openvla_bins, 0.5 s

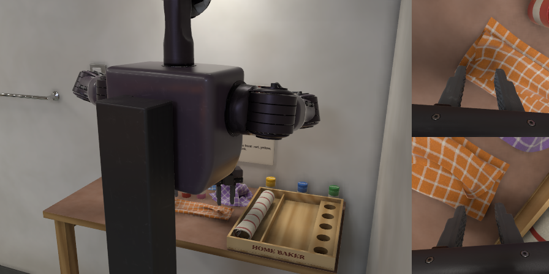R 69 225 1402, 0 96 28, 98 -6 20, 36. L -133 210 1480, 0 96 28, 98 -6 19, 35. Base. Camera 672, 0 -96 -28

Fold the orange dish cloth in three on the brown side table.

130 126 125 128 72 111 83 120 125 125 128 70 110 82 128 128 128
